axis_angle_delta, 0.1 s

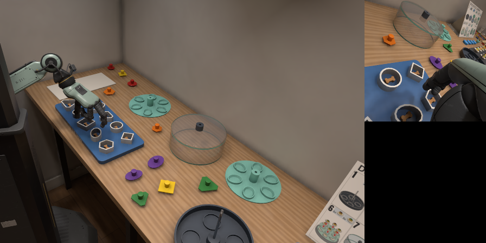R 73 -320 116, 0 0 -100, -58 -82 0, 105, tips 20 -6 149, 30 117 152, 8 120 150, -13 48 79. Base. Camera -919 -326 812, 75 -31 -58, -31 -95 10

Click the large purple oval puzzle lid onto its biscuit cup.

position: -2.3 -2.7 -0.3; rotation: 0.00 0.00 1.00 3.0; gripper: 8.8; thumb: -0.1 1.1 0.0; index: 0.0 -0.5 -0.1; middle: 0.0 -1.1 0.0; ring: 0.0 0.0 0.0
base: 0.0 0.0 0.0
